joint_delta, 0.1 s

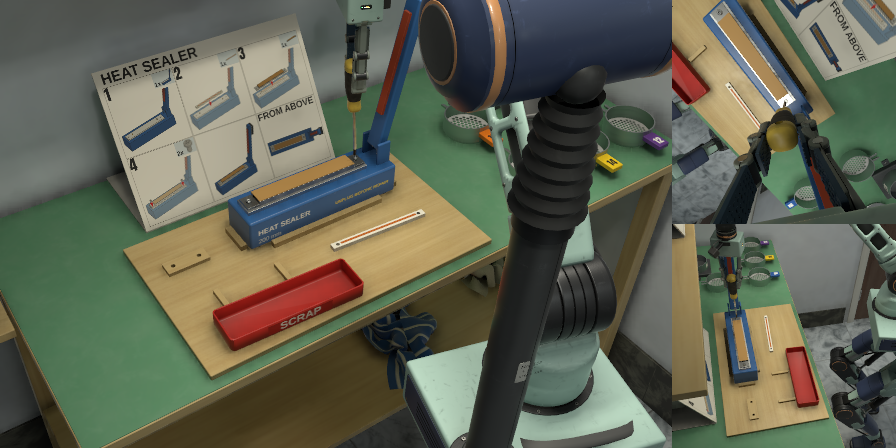R joints 3 38 15 59 -9 84 -74, 622 55 1027, -1 0 -100, 99 -10 -1, 31. Torso joints 274. Camera -561 508 1806, 70 -25 -66, -32 -95 2

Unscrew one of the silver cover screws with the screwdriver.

R467497441496532496777469
